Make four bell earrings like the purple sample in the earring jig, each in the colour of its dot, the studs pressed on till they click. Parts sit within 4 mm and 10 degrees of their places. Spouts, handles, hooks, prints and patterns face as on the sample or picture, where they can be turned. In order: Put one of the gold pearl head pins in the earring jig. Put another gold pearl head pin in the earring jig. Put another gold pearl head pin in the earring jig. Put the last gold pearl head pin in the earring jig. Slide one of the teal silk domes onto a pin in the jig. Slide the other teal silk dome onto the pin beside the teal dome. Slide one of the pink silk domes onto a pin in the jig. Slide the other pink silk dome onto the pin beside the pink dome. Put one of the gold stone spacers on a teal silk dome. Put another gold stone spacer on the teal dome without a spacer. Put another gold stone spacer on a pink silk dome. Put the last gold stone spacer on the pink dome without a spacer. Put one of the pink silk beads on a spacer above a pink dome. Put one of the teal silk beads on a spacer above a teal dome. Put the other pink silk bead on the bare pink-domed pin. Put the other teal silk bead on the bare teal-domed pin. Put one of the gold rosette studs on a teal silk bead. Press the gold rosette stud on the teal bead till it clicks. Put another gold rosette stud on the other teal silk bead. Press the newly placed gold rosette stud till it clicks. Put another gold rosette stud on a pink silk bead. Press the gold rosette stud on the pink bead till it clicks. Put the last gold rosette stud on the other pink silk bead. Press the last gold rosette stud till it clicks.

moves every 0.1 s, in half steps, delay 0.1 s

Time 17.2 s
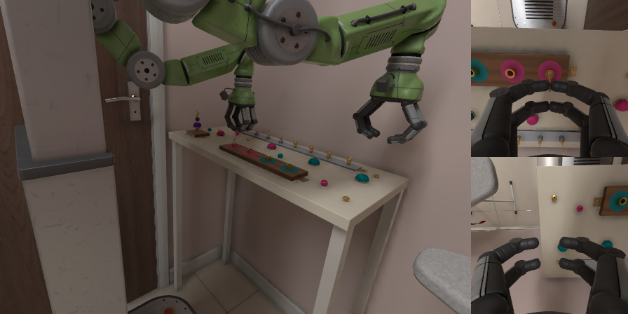C520 R585538385500600500435500576028t518478631i518522630m482522630r482478630e514492359 L506556458500600500436500577000t518508630i518493631m482493630r482507630e436511430

L498506501
hold
hold
hold
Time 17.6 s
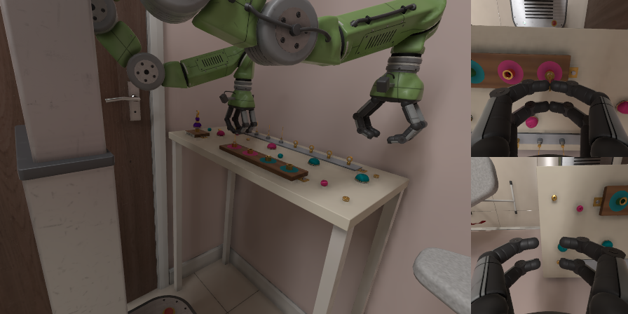C520 R585538385500600500435500576028t518478631i518522630m482522630r482478630e514492359 L506558458500600500436500577000t518508631i518493631m482493631r482507631e436511429

L497500499t500499500i500501499m500501500r500499500
Lt500500501i500501500m500501500r500499500
Lt500501500i500499500m500499500r500501500
L499496498t500502500i500498500m500498500r500502500
L499488498t500503500i500497500m500497500r500503500
L497476499t500503500i500497500m500497500r500503500
L498460501t500504500i500495500m500494500r500506500
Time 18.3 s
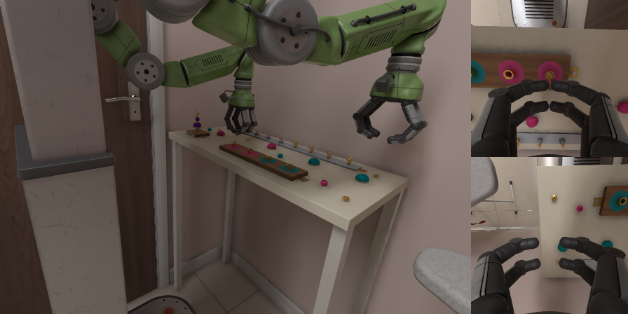C520 R585538385500600500435500576028t518478631i518522630m482522630r482478630e514492359 L506557458500600500436500577003t518510631i518491631m482491631r482509631e436511430

L501446506
L507448524
L515458542
L525480564
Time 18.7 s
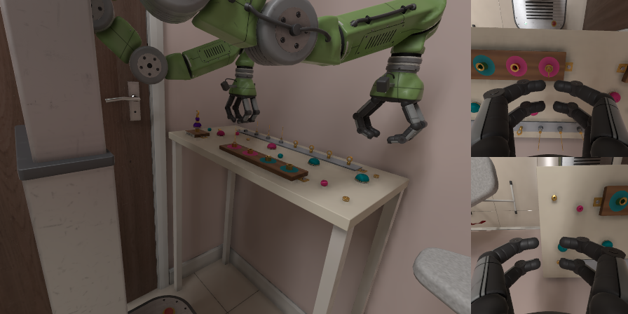C520 R585538385500600500435500576028t518478631i518522630m482522630r482478630e514492359 L507547460500600500436500577011t518514631i518486631m482486631r482514631e439506431

L534500582
L538510594
L539514600
L539516600
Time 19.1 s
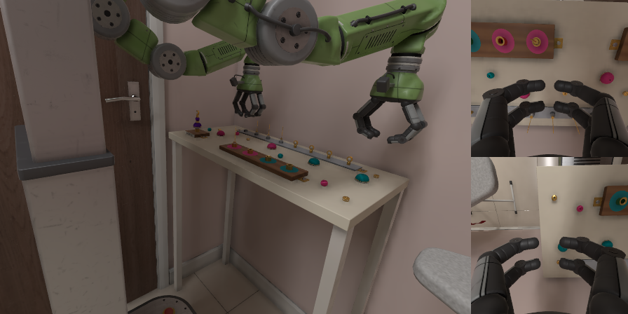C520 R585538385500600500435500576028t518478631i518522630m482522630r482478630e514492359 L514546476500600499436500577012t518514631i518486631m482486631r482514631e450504439

L538514598
L538514598
L538514598
L535514588
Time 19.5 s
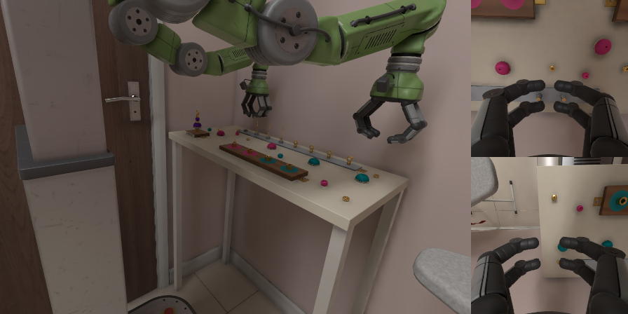C520 R585538385500600500435500576028t518478631i518522630m482522630r482478630e514492359 L523549498499600499436500577012t518514631i518486631m482486631r482514631e462500453

L530512575
L521508552
L512504532
L504500511
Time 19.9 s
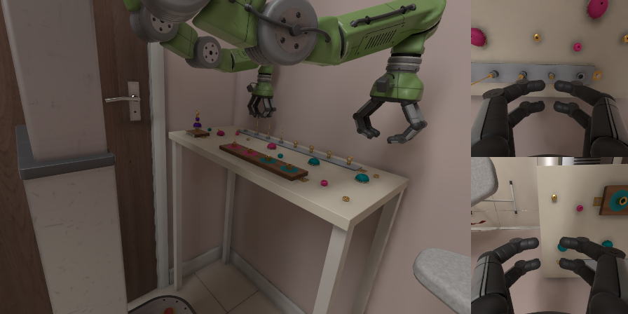C520 R586538385500600500435500576028t518478631i518522630m482522630r482478630e514492359 L530552514499600499436500577012t518514631i518486631m482486631r482514631e471493464

L499498503
hold
hold
L499500498
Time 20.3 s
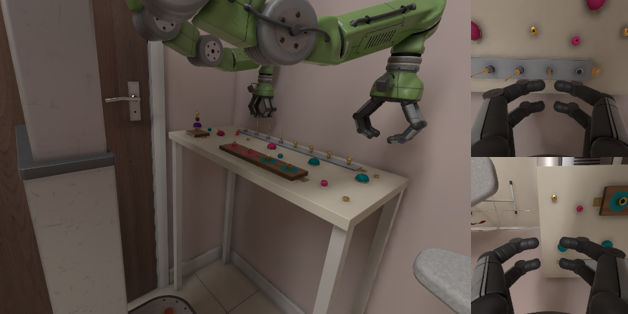C520 R585538385500600500435500576028t518478631i518522630m482522630r482478630e514492359 L530552516500600500436500577012t518514631i518486631m482486631r482514631e472493465

hold
hold
hold
L499510498
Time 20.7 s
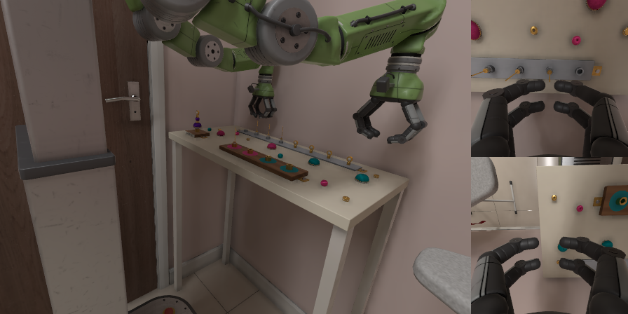C520 R585538385500600500435500576028t518478631i518522630m482522630r482478630e514492359 L530552516500600500436500577012t518514631i518486631m482486631r482514631e472493465

L499522498
L499528498
L498528501t500496500i500503500m500503500r500497500
L497522499t500494500i500505500m500505500r500495500
